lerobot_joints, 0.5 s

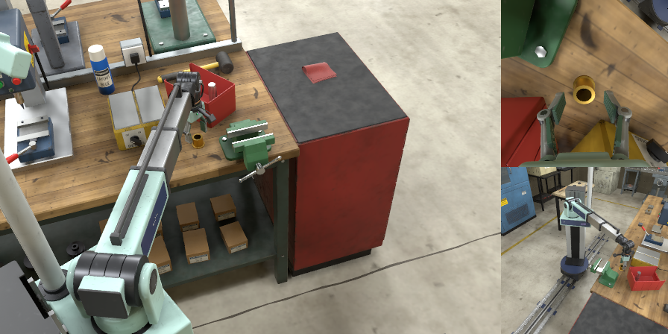R joints -43 87 159 175 0 -87 123, 626 545 50, 0 0 -100, -98 -18 0, 65. Torso joints 715. Base. Camera -110 -732 1315, 43 57 -70, 77 -64 -4
{"j1.pos": -43.4, "j2.pos": 86.6, "j3.pos": 159.3, "j4.pos": 174.7, "j5.pos": 0.1, "j6.pos": -86.6, "j7.pos": 123.2, "grip.pos": 68, "t1.pos": 715.0, "forward.pos": 0.0, "left.pos": 0.0, "turn_left.pos": 0.0}

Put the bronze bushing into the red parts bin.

{"j1.pos": -43.3, "j2.pos": 85.0, "j3.pos": 160.0, "j4.pos": 175.3, "j5.pos": 0.1, "j6.pos": -85.0, "j7.pos": 123.0, "grip.pos": 68, "t1.pos": 715.0, "forward.pos": 0.0, "left.pos": 0.0, "turn_left.pos": 0.0}
